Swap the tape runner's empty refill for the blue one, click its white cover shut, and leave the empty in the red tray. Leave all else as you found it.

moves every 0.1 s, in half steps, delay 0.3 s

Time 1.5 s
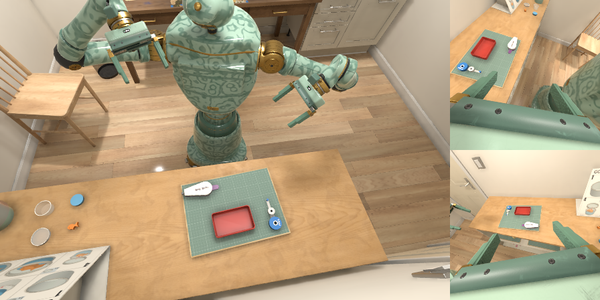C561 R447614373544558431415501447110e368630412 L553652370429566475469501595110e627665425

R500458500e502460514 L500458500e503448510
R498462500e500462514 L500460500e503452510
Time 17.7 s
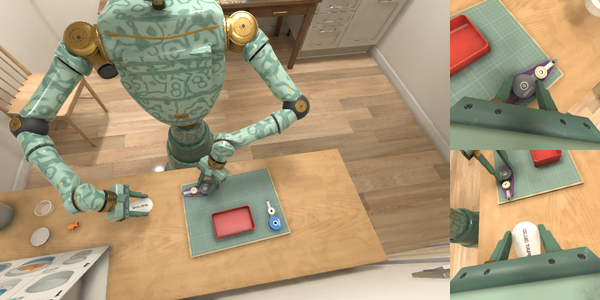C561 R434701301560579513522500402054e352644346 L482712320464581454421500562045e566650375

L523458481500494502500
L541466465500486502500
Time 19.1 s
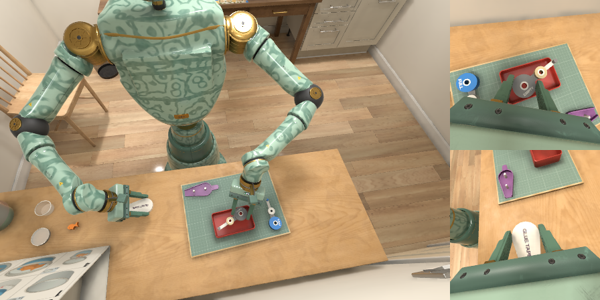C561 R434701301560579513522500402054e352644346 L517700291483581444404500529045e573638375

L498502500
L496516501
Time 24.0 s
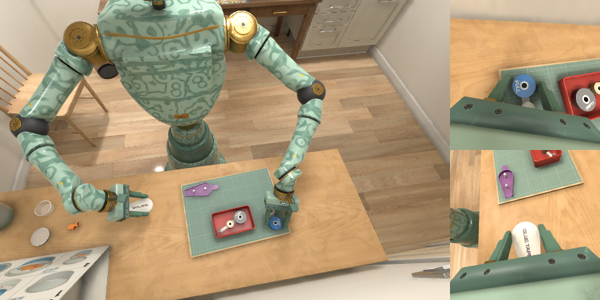C561 R434701301560579513522500402054e352644346 L550713286491578439401500514058e577640383

L500498502500500500460
L500498502500500500460
L500498502500500500460
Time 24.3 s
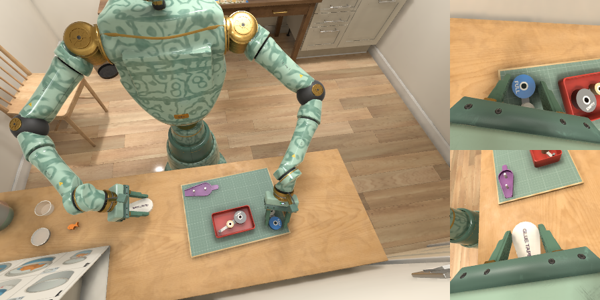C561 R434701301560579513522500402054e352644346 L550713285491578438401500514058e577640382

L500498500500500500490
L500486500500500500490
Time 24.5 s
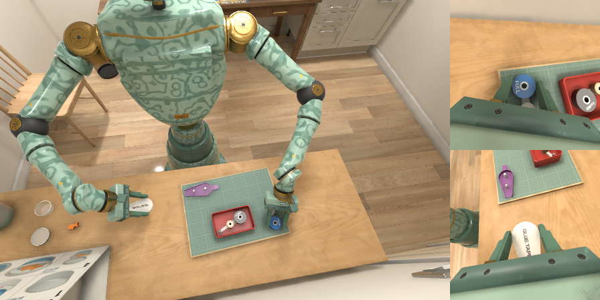C561 R434701301560579513522500402054e352644346 L550713286491578438401500514045e577640382

L500462500500500500490
L494446503
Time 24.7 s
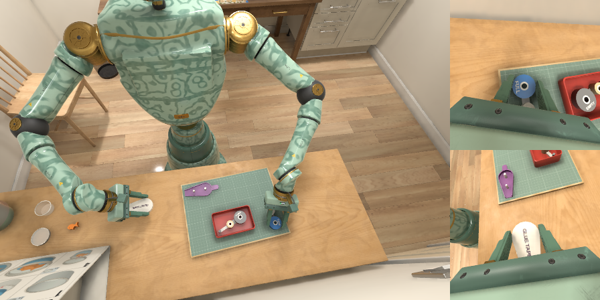C561 R434701301560579513522500402054e352644346 L550713286491578439401500514045e577640382

L481442506
L473454505500494500500
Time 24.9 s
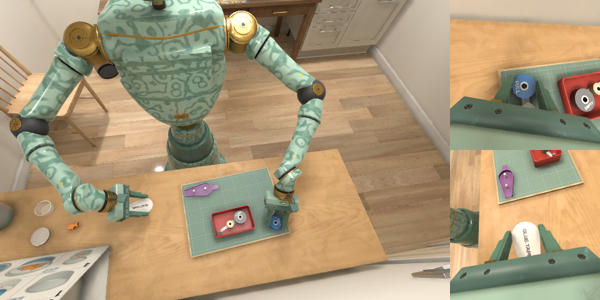C561 R434701301560579513522500402054e352644346 L550711286491578439401500514045e577640382

L473474505500482500500
L467488508500470500500
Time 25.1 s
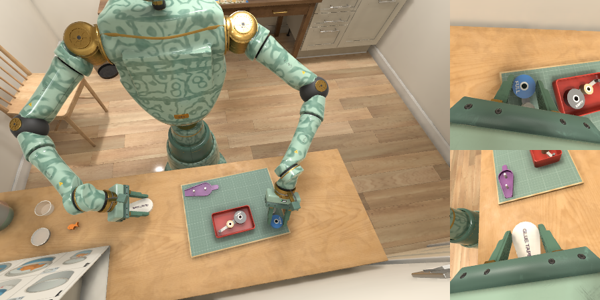C561 R434701301560579513522500402054e352644346 L549705286491578438401500514045e579638383

L452490512500464500500
L440490514500462500500
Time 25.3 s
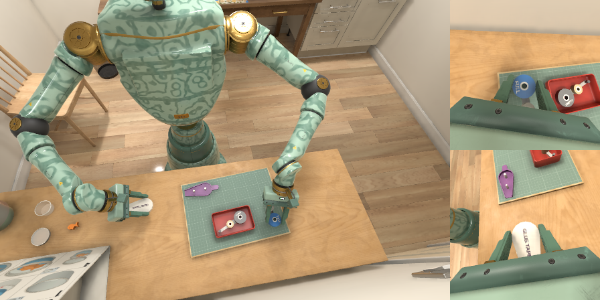C561 R434701301560579513522500402054e352644346 L546701286493578438401500511045e580636384

L435490516500462500500
L435488516500460498500
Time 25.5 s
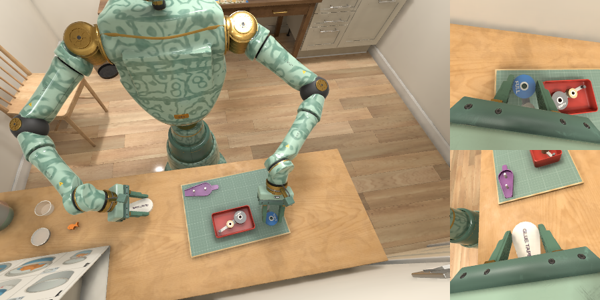C561 R434701301560579513522500402054e352644346 L543700287500578438400500499045e579637383

L435488516500460498500
L433492518500460500500
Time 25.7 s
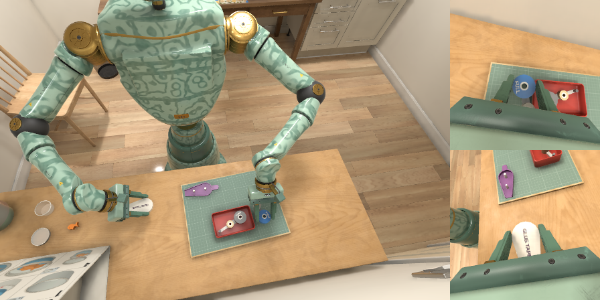C561 R434701301560579513522500402054e352644346 L536699289508578438401499486045e576639380

L433496520500460500500
L435496520500462498500
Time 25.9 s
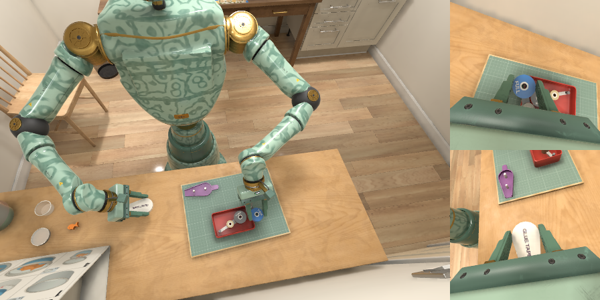C561 R434701301560579513522500402054e352644346 L530697291517578440404500472045e572642376

L433498520502462498500
L433500520502460500500
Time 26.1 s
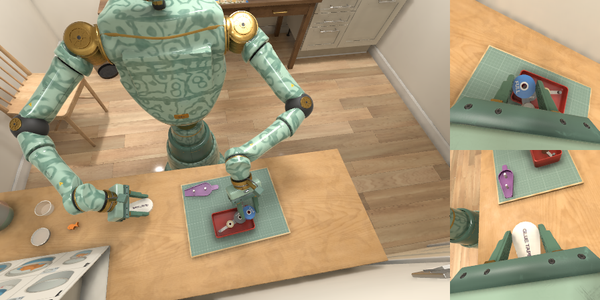C561 R434701301560579513522500402054e352644346 L523697292525578443409499459045e566644371

L433502520500460500500
L433504520500462498500
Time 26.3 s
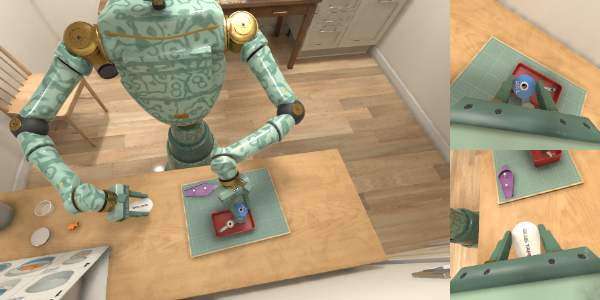C561 R434701301560579513522500402054e352644346 L517696294533578447415500447045e559647367

L433504522500462498500
L433506522500460500500
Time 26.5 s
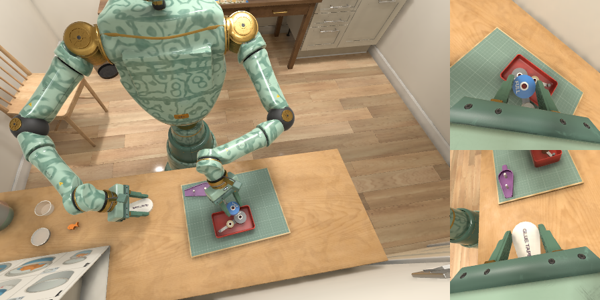C561 R434701301560579513522500402054e352644346 L510696296540578453424500435045e551650363

L433508522500460500500
L431510521500462500500e410490476
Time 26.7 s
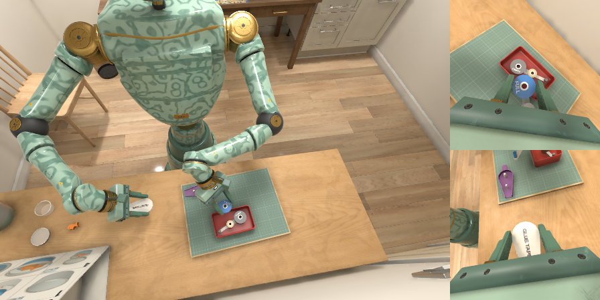C561 R434701301560579513522500402054e352644346 L503697298547578459434500425045e542653360

L431510521500462500500e420464467
L433508522500460500500e420450467
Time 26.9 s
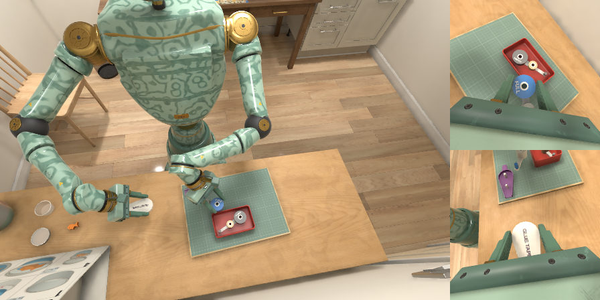C561 R434701301560579513522500402054e352644346 L496697300552578466445500416045e532655358

L433508522500462502500e414450477
L441506519500466502500e421458488
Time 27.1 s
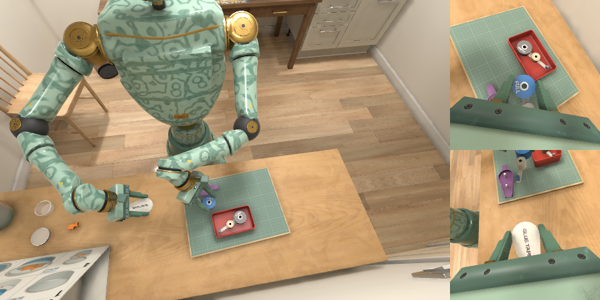C561 R434701301560579513522500402054e352644346 L489699303557578473457500410045e522655356

L458504515500476502500e442472497
L477502509500486502500e468486498
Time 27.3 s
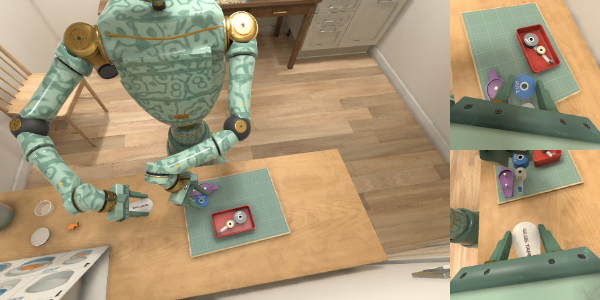C561 R434701301560579513522500402054e352644346 L482700305560578482471501404045e514650353

hold
hold
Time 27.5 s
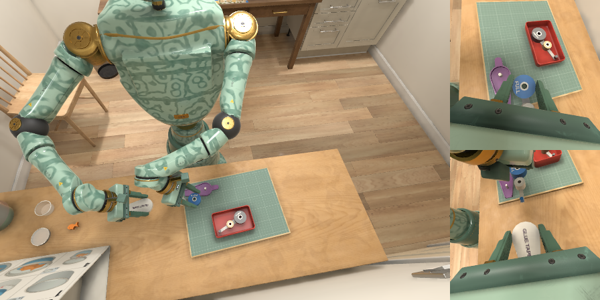C561 R434701301560579513522500402054e352644346 L476701307562578489482500402045e504645351

hold
hold
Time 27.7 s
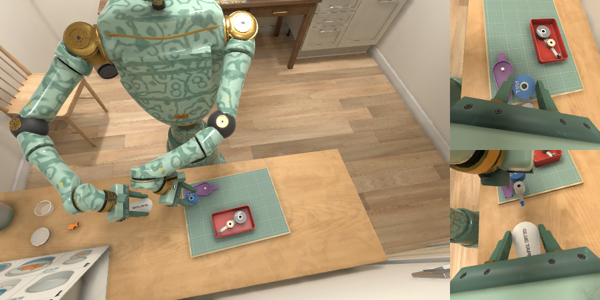C561 R434701301560579513522500402054e352644346 L474701308562578491486500401045e501644351

L514502516e525496493
L528506532e552488489
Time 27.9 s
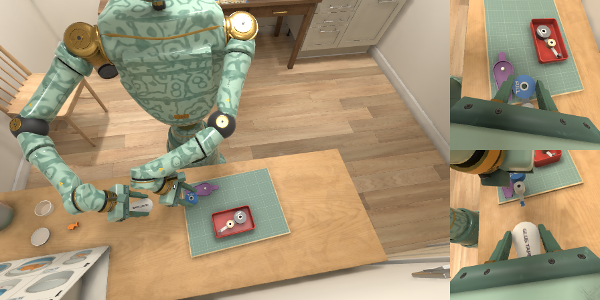C561 R434701301560579513522500402054e352644346 L474701307561578491486500401045e500644351

L540510546500500500500e563476484
L544512552e562476486
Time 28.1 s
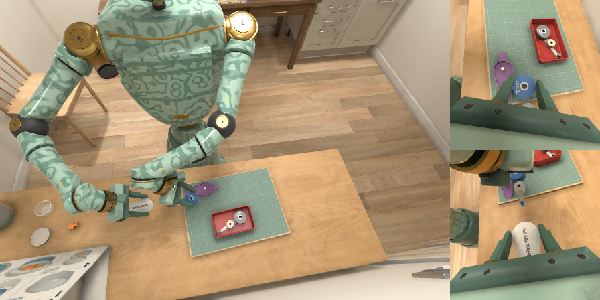C561 R434701301560579513522500402054e352644346 L474701308561579491485500401045e500644351

L540512548
L531512538
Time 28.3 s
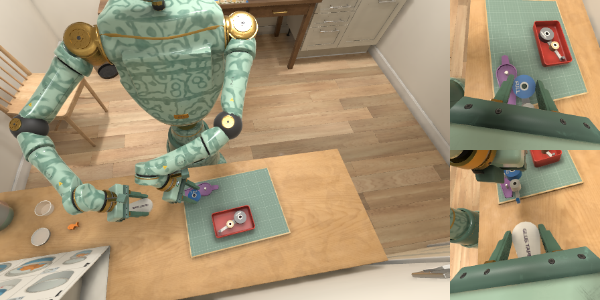C561 R434701301560579513522500402054e352644346 L478702311561578490485499401045e506643350

L519516523
L509524511
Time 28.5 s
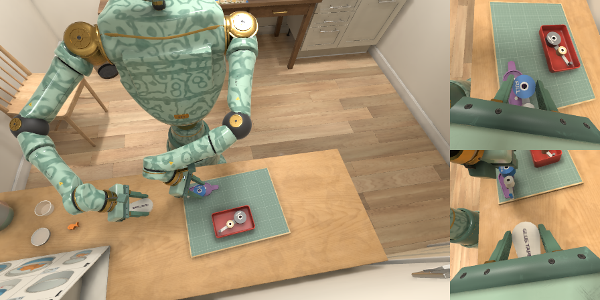C561 R434701301560579513522500402054e352644346 L483704317561578490485499401045e512640348

L503526504
L500524502
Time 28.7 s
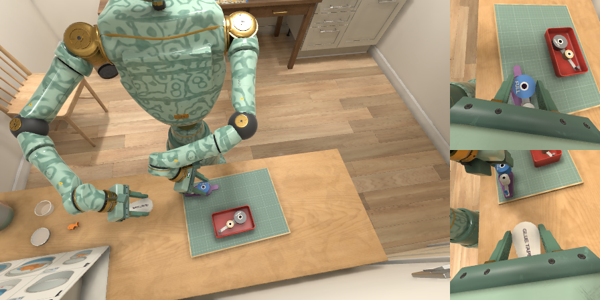C561 R434701301560579513522500402054e352644346 L486705320561579491485500401045e517640348

L500522502
L500518502
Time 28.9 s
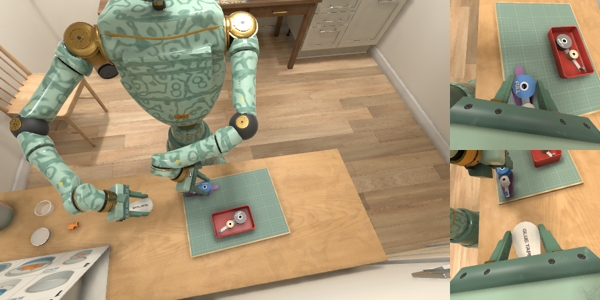C561 R434701301560579513522500402054e352644346 L486708321561578491485500401045e518641349

L500512502
hold
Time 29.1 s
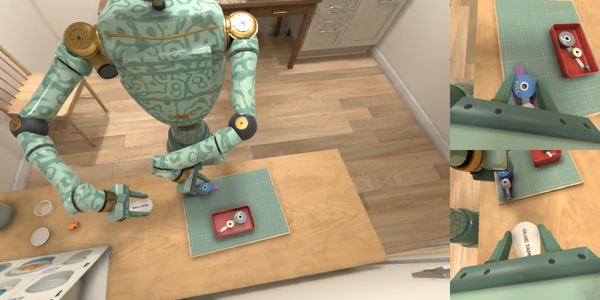C561 R434701301560579513522500402054e352644346 L486710321561578491485500401045e517643349

hold
L500498500500500500513
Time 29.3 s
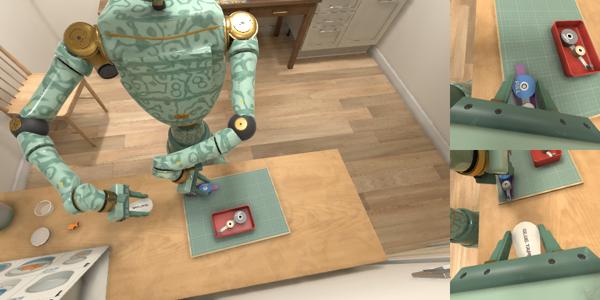C561 R434701301560579513522500402054e352644346 L486712321561578491485500401045e517645350

hold
hold
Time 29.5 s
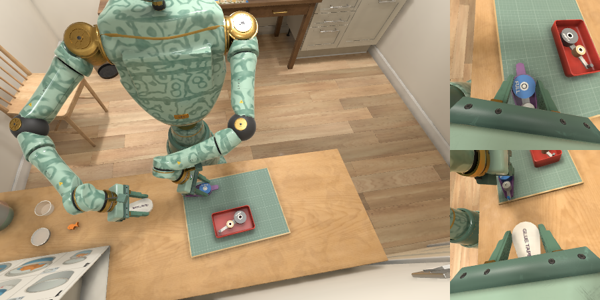C561 R434701301560579513522500402054e352644346 L486712321561579491485500401045e517645350

hold
L500498502
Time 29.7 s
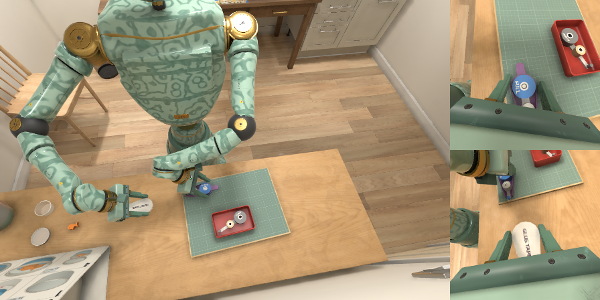C561 R434701301560579513522500402054e352644346 L486712321561578491485500401058e517645350

L500494502
R504498502 L502484502
R518498514 L504464502
R536500531 L509446505
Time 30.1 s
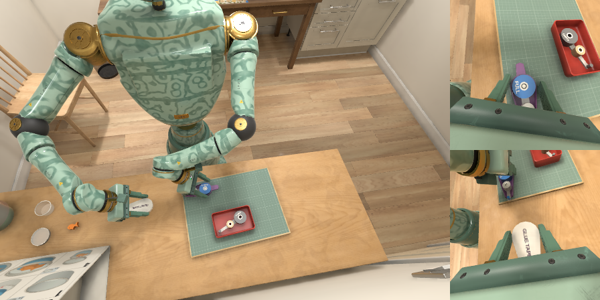C561 R434701301560579513522500402054e352644346 L486712321561579491485500401058e517645350

R558500550 L530446514e537440483
R573500560500502500500 L555456527e558440487
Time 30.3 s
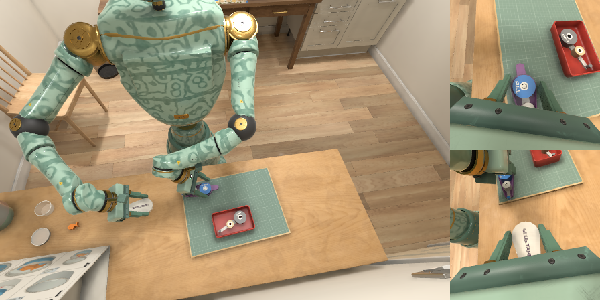C561 R434701301560579513522500402054e352644346 L486711321561579491485500401058e517644350

R580500565 L577466540e579450498
R584502569 L592470550e593458510
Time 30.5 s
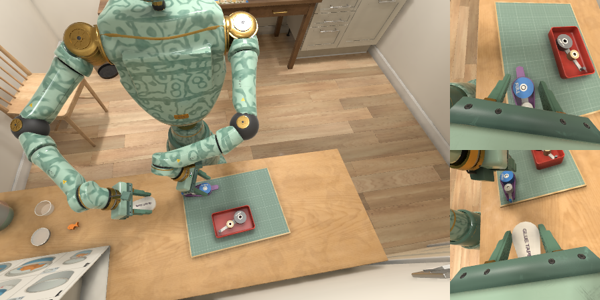C561 R437701304560579513522500402054e353645346 L487706321561579491485500401058e519640348

R582500569e537530495 L598470553e598462521
R580500569500502500500 L598470553500498498500e595464526
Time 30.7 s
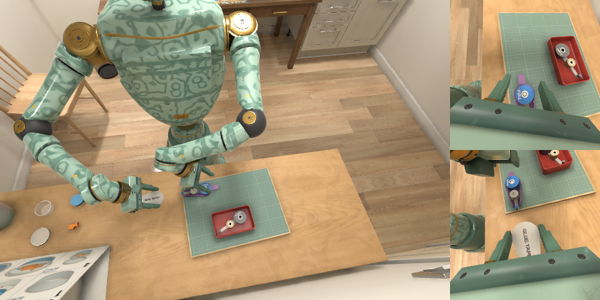C561 R445701310560579513521500402054e355646346 L492701324561578490485500401058e525633347

R573500560 L592472550e590470534
R564498551 L583476545
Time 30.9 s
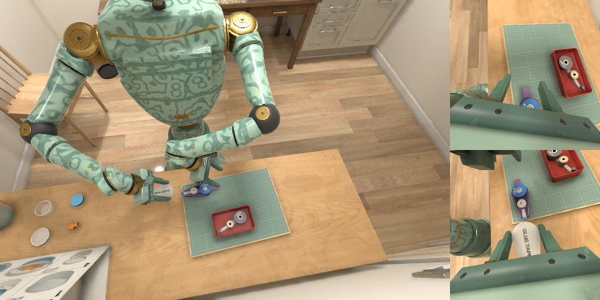C561 R453701317560579513521500402054e358648345 L501698329561579490485500401058e534629347

R544498536 L560484532
R523500521 L536490519
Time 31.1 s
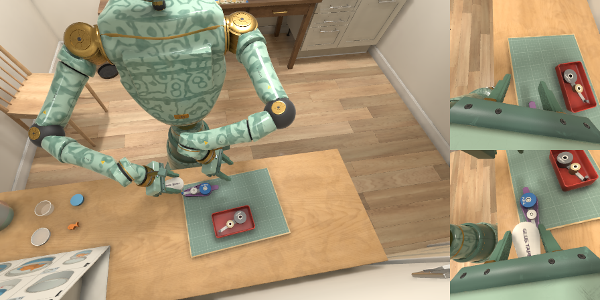C561 R462701324560579513520500402054e362652344 L511695334561579490485499401058e545625350

R507500509 L513494508
hold
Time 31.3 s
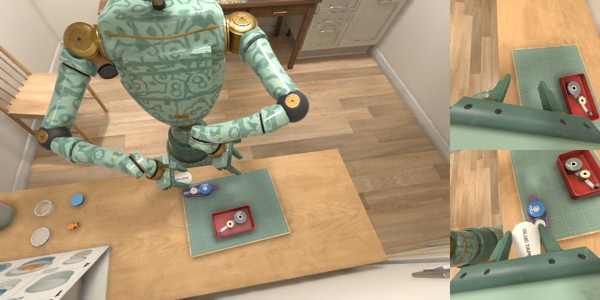C561 R469701329560579512520500402054e367654343 L520692338561579490485499401058e554623354

hold
hold
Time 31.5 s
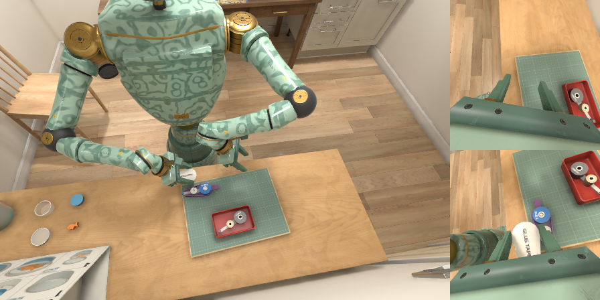C561 R472701332560579512520500402054e369655343 L524691340561579491485500401058e557622356

R520504488
R540508475
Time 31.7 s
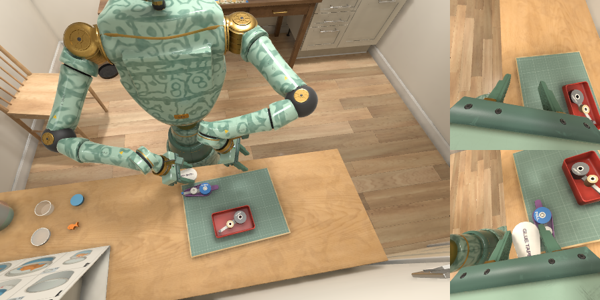C561 R472701332560579512520500402054e369655343 L525691341561578491486500401058e558621356

R555512467500498500500
R557514463 L502500500
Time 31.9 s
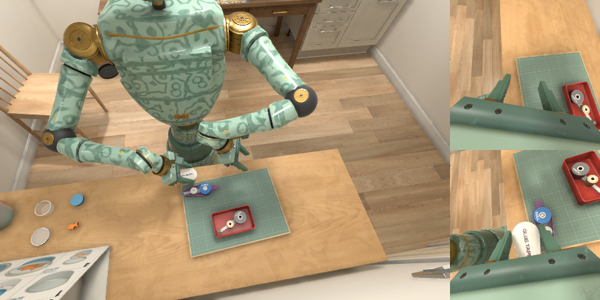C561 R472701332560579512520500402054e369655343 L525691341562578491486500401058e558621356

R548516470498498500500
R535518478
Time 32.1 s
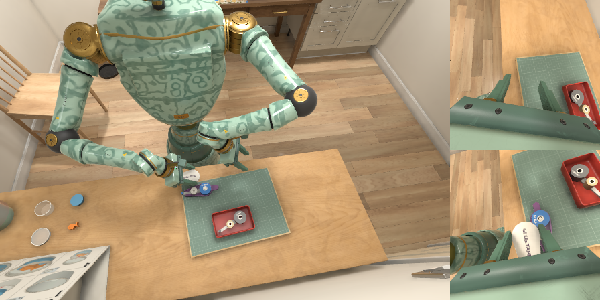C561 R476702330560579513520501402054e373655342 L525691341562578491486500401058e558621356

R518522488
R507524495
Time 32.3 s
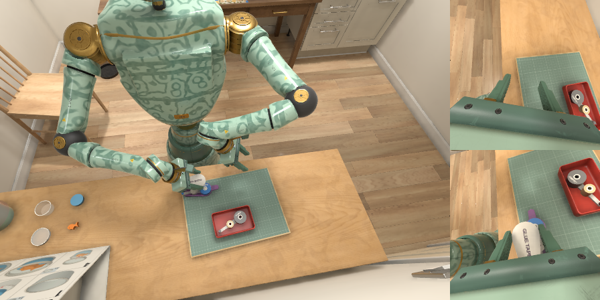C561 R482704326560579514521501402054e380656340 L525691341562578491486500401058e558621356

R500516500
hold
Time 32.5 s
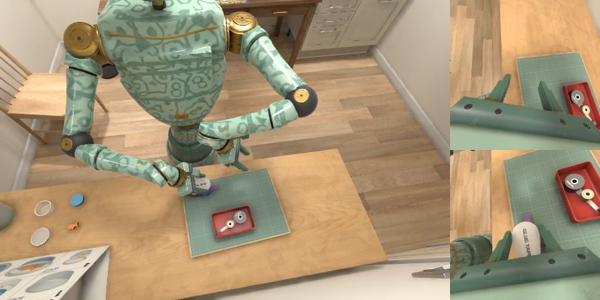C561 R486706323560579513522500402054e385656339 L525691341562578491486500401058e558621356

hold
hold
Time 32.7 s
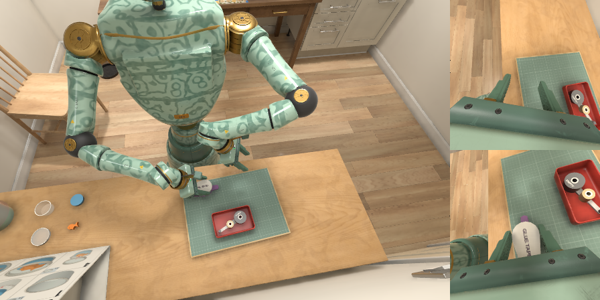C561 R487708323560579513522500402054e386657339 L525691341562578491486500401058e558621356

hold
R500506500
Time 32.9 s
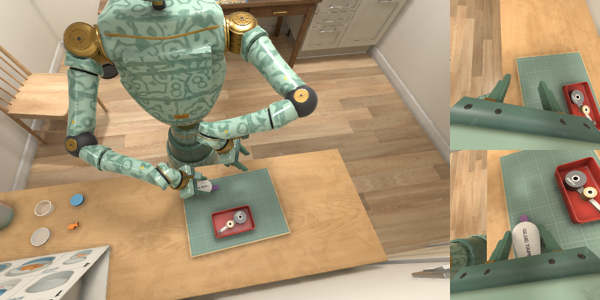C561 R487709323560579513521500402054e386658340 L525691341562578491486500401058e558621356

R500512498
R500516498
R500514500
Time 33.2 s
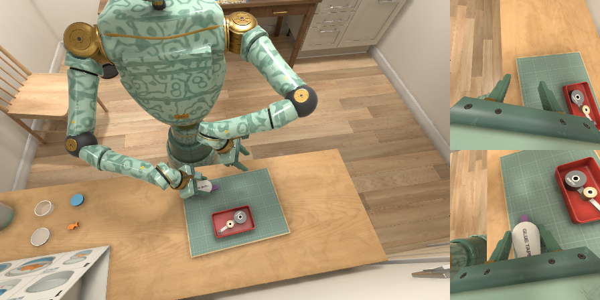C561 R487709323560579513522500402054e386657340 L525691341562578491486500401058e558621356

R500510502
hold
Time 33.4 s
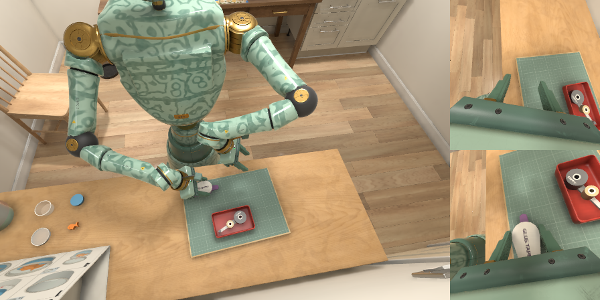C561 R487711322560579513522500402054e386658340 L525691341562578491486500401058e558621356

R498502500
hold
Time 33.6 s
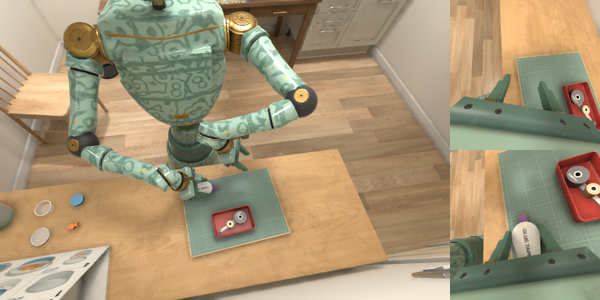C561 R487712322560579513522500402054e387659340 L525691341562578491486500401058e558621356

hold
R498508500
R498514500
R498520500
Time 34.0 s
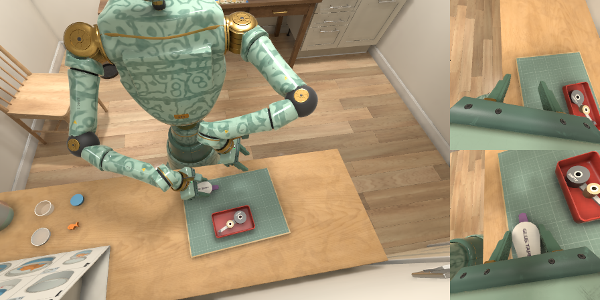C561 R487712322560579513522500402054e387659341 L525691341562578491486500401058e558621356

R498524500
hold
hold
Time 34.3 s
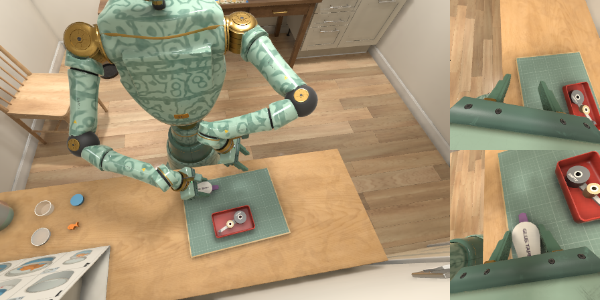C561 R487712322560579513522500402054e387659341 L525691341562578491486500401058e558621356

R498516500
R498508500
